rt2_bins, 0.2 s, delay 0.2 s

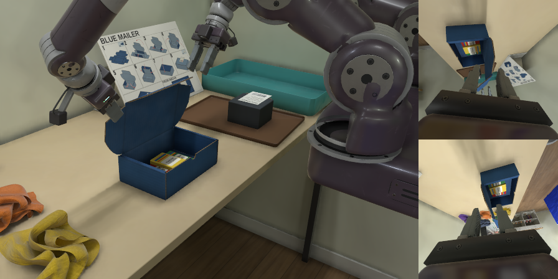R 633 -192 238, 0 60 -80, -100 1 1, 37. L 590 183 235, 28 -64 -71, 94 2 35, 38. Base. Camera -90 764 586, 52 -74 -43, -81 -59 4

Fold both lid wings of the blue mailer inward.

0 128 128 128 128 128 128 154 129 129 128 129 132 129 151 128 128 128
